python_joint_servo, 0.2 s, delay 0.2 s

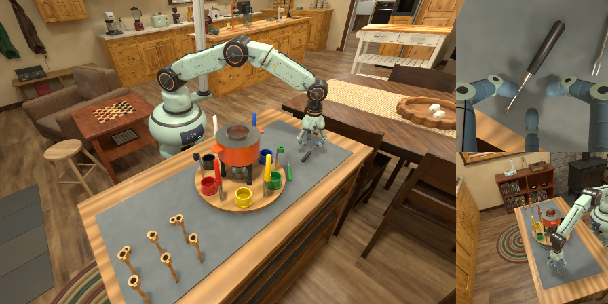R joints -26 57 55 -4 58 -162, 592 303 55, 5 2 -100, -98 -17 -5, 38, tips 0 -27 133, 23 13 133, -23 14 132. Torso joints 284. Base. Camera 973 -476 639, -62 49 -61, 65 75 -6
arm.servo_j([-0.461, 1.001, 0.966, -0.066, 1.011, -2.826])
arm.gripper.move(0.038)
arm.move_thumb(0.000, -0.027, 0.133)
arm.move_index(0.023, 0.013, 0.133)
arm.move_middle(-0.023, 0.014, 0.132)
torso.move(0.284)
base.move(0.000, 0.000, 0.000)

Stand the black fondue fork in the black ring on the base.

arm.servo_j([-0.372, 1.015, 0.958, -0.044, 1.049, -2.926])
arm.move_thumb(0.000, -0.027, 0.132)
arm.move_index(0.024, 0.014, 0.133)
